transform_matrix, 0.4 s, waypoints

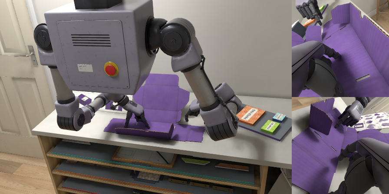R 393 -223 50, 21 9 -97, 5 99 11, 51, tips 15 2 124, 24 91 125, 5 44 75, -11 40 66, -27 37 59. L 346 74 12, -1 0 -100, -17 99 0, 74, tips 16 13 123, 26 -107 124, 5 -44 74, -11 -40 66, -27 -37 60. Base. Camera -794 -418 829, 83 31 -47, 31 -95 -9
right matrix: -0.976 0.048 0.214 0.393 0.069 0.993 0.095 -0.223 -0.208 0.107 -0.972 0.050; gripper: 0.051; thumb: 0.015 0.002 0.124; index: 0.024 0.091 0.125; middle: 0.005 0.044 0.075; ring: -0.011 0.040 0.066; little: -0.027 0.037 0.059
left matrix: -0.985 -0.172 -0.012 0.346 -0.172 0.985 -0.005 0.074 0.013 -0.003 -1.000 0.012; gripper: 0.074; thumb: 0.016 0.013 0.123; index: 0.026 -0.107 0.124; middle: 0.005 -0.044 0.074; ring: -0.011 -0.040 0.066; little: -0.027 -0.037 0.060
base: 0.000 0.000 0.000

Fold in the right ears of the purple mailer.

right matrix: -0.977 0.040 0.211 0.413 0.062 0.993 0.096 -0.207 -0.206 0.107 -0.973 0.034; thumb: 0.015 0.001 0.124; index: 0.025 0.091 0.125; little: -0.027 0.038 0.059
left matrix: -0.985 -0.171 -0.012 0.342 -0.171 0.985 -0.011 0.075 0.013 -0.009 -1.000 -0.002; gripper: 0.058; thumb: 0.012 0.006 0.125; index: 0.027 -0.111 0.121; middle: 0.005 -0.043 0.075
